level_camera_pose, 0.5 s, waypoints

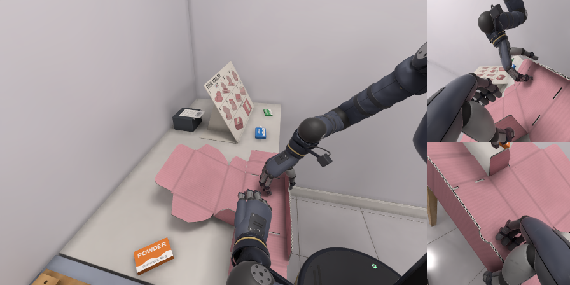R 197 521 480, 15 99 1, -98 15 -12, 56, tips 15 10 125, 21 82 125, 4 80 125, -12 76 122, -28 78 109. L 69 448 320, -16 77 62, -44 51 -74, 57, tips 16 -11 125, 21 -82 125, 4 -83 125, -13 -83 122, -28 -85 109. Base. Camera 543, -2 56 83, 100 4 0
R549630370515599501402515488056t500500500i500500500m500500500r500500500l500500500 L517612330484577562456551426057t500500500i500500500m500500500r500500500l500500500 B500500500

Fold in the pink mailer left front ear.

R550632370517598502402517488055t500501500i500498501m500501500l500501500 L541617317515580558466560427057i501500501l500501500
